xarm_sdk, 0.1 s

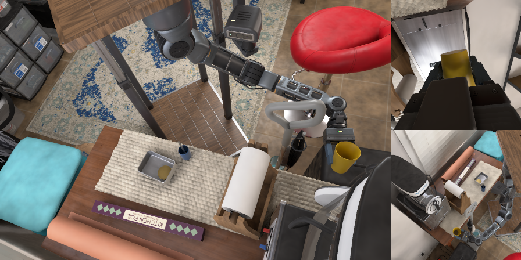R 853 349 149, 85 -52 -6, 52 86 -1, 65. Camera 980 -122 1129, -47 5 -88, 42 89 -17
arm.set_servo_cartesian([852.7, 349.5, 149.1, -174.4, 86.5, 154.4])
arm.set_gripper_position(584)

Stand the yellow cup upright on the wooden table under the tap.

arm.set_servo_cartesian([852.8, 349.5, 129.0, -172.7, 86.4, 156.0])
arm.set_gripper_position(579)
